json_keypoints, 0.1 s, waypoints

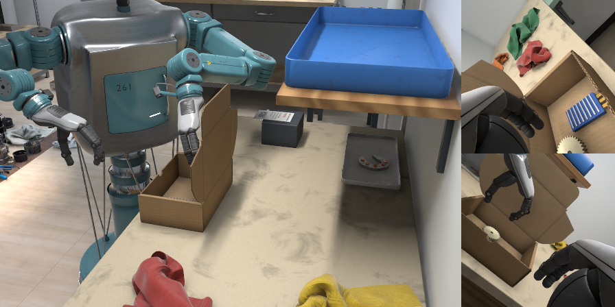R 473 -266 134, 20 15 -97, 78 57 25, 71, tips 15 4 125, 21 89 126, 4 90 125. L 555 -21 110, 11 18 -98, -85 52 0, 60, tips 16 -9 125, 21 -84 125, 4 -85 125. Base. Camera 1494 -510 621, -76 48 -43, 53 85 -1
{"right": {"points": [449.8, -284.1, 250.0, 437.8, -292.0, 122.5, 508.8, -240.3, 144.8], "thumb": [14.7, 4.2, 124.8], "index": [20.8, 89.5, 125.7], "middle": [4.0, 90.0, 125.4]}, "left": {"points": [541.3, -42.3, 227.2, 520.3, 0.2, 109.9, 588.8, -41.8, 109.9], "thumb": [15.6, -8.8, 124.5], "index": [21.2, -83.8, 125.3], "middle": [3.6, -84.5, 125.0]}, "base": [0.0, 0.0, 0.000]}

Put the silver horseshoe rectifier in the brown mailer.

{"right": {"points": [450.3, -282.8, 250.1, 437.7, -291.3, 122.7, 509.4, -239.4, 144.8], "thumb": [14.8, 4.5, 124.8], "index": [20.8, 90.1, 125.9], "middle": [3.4, 90.5, 125.3]}, "left": {"points": [479.1, 48.3, 233.4, 453.3, 82.9, 114.3, 521.5, 38.7, 114.4], "thumb": [15.6, -9.2, 124.5], "index": [21.2, -84.2, 125.3], "middle": [3.7, -84.8, 125.0]}, "base": [0.1, 0.4, -0.001]}
